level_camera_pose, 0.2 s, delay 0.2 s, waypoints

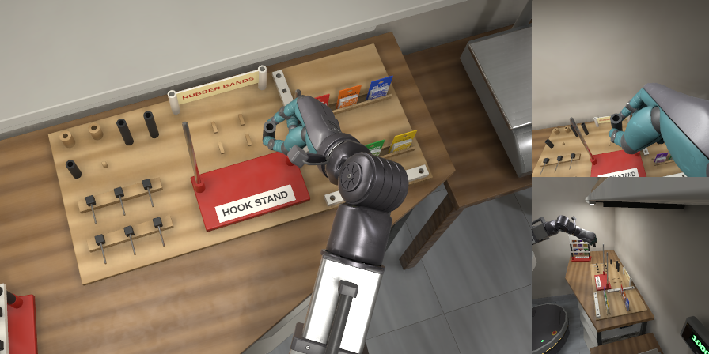R 16 940 444, -65 75 12, 14 -3 99, 0, tips 15 34 122, 16 62 122, 7 32 73, -8 29 66, -17 31 58. Camera 1324, 1 93 37, 100 -1 0
R504735361435575512514497599000t500500500i500500500m500500500r500500500l500500500

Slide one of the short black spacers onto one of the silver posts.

R521730376436577508512500599000t502510496i502491498m500500499r499501498l500500499
